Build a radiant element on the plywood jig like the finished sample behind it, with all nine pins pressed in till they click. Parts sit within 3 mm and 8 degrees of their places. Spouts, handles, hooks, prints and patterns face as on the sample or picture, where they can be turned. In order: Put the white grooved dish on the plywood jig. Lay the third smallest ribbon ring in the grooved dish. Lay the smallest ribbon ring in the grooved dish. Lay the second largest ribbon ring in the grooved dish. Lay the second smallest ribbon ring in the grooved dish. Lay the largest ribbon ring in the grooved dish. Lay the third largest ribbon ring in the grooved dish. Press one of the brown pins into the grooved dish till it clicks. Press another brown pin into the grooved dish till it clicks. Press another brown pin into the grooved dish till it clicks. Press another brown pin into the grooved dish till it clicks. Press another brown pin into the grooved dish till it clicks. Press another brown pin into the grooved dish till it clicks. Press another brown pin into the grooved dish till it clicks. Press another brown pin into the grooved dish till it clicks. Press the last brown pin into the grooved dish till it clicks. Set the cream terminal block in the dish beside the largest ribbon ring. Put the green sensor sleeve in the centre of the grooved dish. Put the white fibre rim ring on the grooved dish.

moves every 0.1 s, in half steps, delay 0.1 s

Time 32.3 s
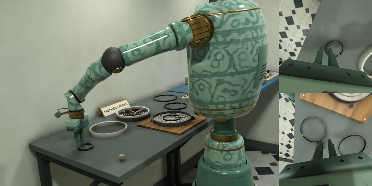C514 R572617687500600500401500510017e631540722 L425632569500600500538500593016e473536534

R562536546500470500500
R544548534500478500500
R524552518500488500500
R512546508
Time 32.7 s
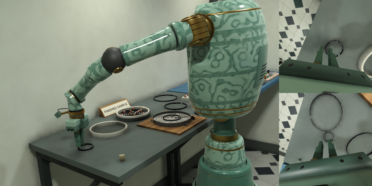C514 R585625697500600500401500488017e640530721 L425632569500600500538500593016e473536534

R504528500
hold
hold
hold
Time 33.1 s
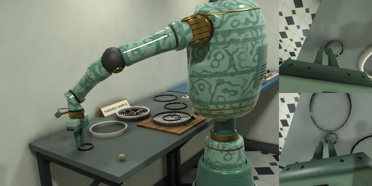C514 R586631698500600500401500487017e640533721 L425632569500600500538500593016e473536534

hold
R500512500
R498524502500498500500
R498526500
R500520500
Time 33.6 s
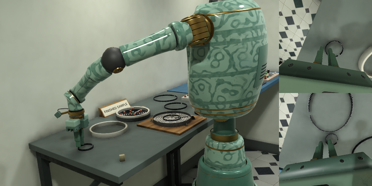C514 R586634698500600500401500486017e639535721 L425632569500600500538500593016e473536534

hold
R500502500
hold
R500500502500500500483
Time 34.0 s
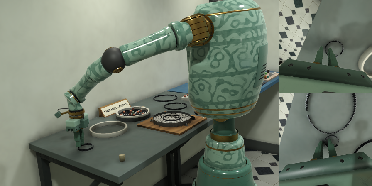C514 R586636698500600500401500486017e638537721 L425632569500600500538500593016e473536534

hold
hold
hold
hold
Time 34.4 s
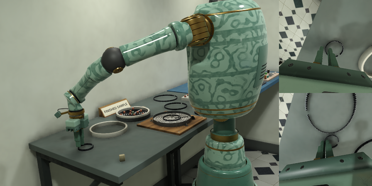C514 R586637698500600500401500486005e638537721 L425632569500600500538500593016e473536534

hold
R500474498500500500504
R498446498500502500500
R488422498500512500500
R476416494500522500500
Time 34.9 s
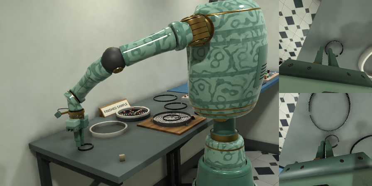C514 R585629698500600500401500487005e639533721 L425632569500600500538500593016e473536534

R464434492500532500500
R458462492500538500500
R456484492500540500500
R456496492500538500500
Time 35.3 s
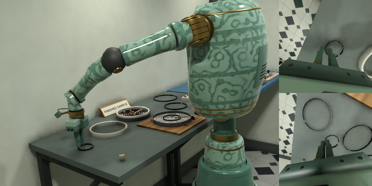C514 R578617696500600500401500512005e639530722 L425632569500600500538500593016e473536534

R456500492500538500500
R456500490500538500500
R458500488500540500500
R460500486500540500500
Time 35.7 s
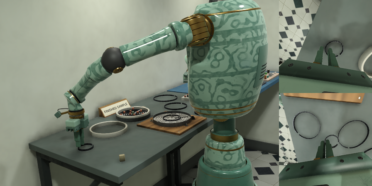C514 R568617695500600500408500539005e632538723 L425632569500600500538500593016e473536534

R464500484502538500500
R466500478502538500500
R468500472500538500500
R472500468500540500500
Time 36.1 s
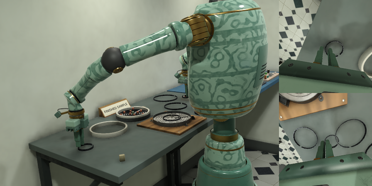C514 R560617691500600500423500564005e625545722 L425632569500600500538500593016e473536534

R474500466500540502500
R476498464500538502500
R476498464500538500500
R474500462500540500500
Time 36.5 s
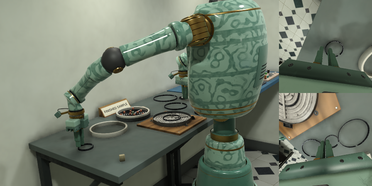C514 R555617684500600500445500584005e618551721 L425632569500600500538500593016e473536534

R474500462500540500500
R476500464500538500500
R476500464500538500500
R476500462500540500500
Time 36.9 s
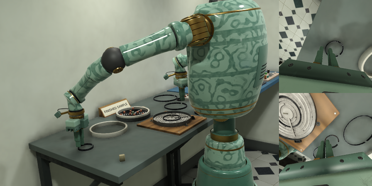C514 R549617676500600500471500596005e609557718 L425632569500600500538500593016e473536534

R476500462500540500500
R476498464500538500500
R476498464500538500500
R476500462500540500500
